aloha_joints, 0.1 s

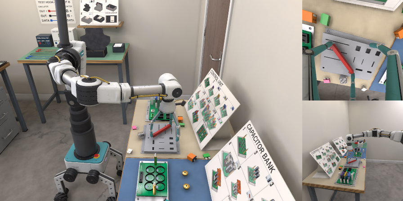R joints 102 51 -103 77 -85 83 -54, 622 -311 41, 0 0 -100, -20 -98 0, 142, tips 0 -80 199, 61 35 201, -70 41 200. Torso joints 285. Base. Camera 651 -1263 799, -10 86 -51, 99 10 -2
[1.776, 0.897, -1.798, 1.338, -1.476, 1.456, -0.937, 0.81, 0.000, -0.080, 0.199, 0.061, 0.035, 0.201, -0.070, 0.041, 0.200, 0.285, 0.000, 0.000, 0.000]

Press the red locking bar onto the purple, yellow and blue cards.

[1.817, 0.909, -1.769, 1.337, -1.436, 1.509, -0.872, 0.70, 0.000, -0.069, 0.201, 0.054, 0.031, 0.202, -0.055, 0.028, 0.202, 0.285, 0.000, 0.000, 0.000]
